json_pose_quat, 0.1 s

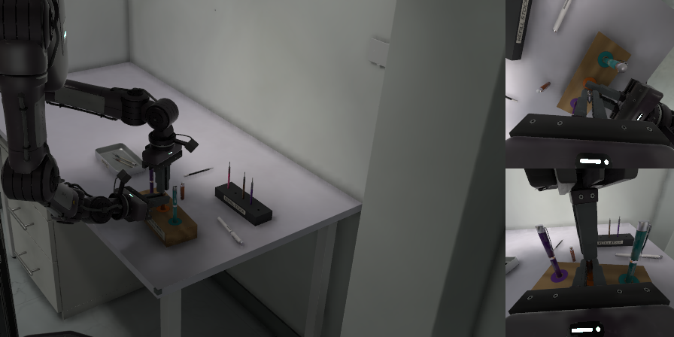R 349 96 75, 84 50 -21, 52 -86 0, 10. L 349 96 112, 0 -1 -100, -68 -73 1, 8. Base. Camera 204 -1386 998, 22 85 -48, 97 -22 6
{"right": {"position": [0.349, 0.096, 0.075], "rotation": [0.166, -0.750, -0.209, -0.605], "gripper": 0.010}, "left": {"position": [0.349, 0.096, 0.112], "rotation": [0.004, 0.930, -0.368, 0.002], "gripper": 0.008}, "base": [0.000, 0.000, 0.000]}

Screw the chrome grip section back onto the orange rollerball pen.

{"right": {"rotation": [0.169, -0.749, -0.207, -0.606], "gripper": 0.000}, "left": {"position": [0.349, 0.097, 0.111], "rotation": [0.000, 0.808, -0.589, -0.001], "gripper": 0.000}}
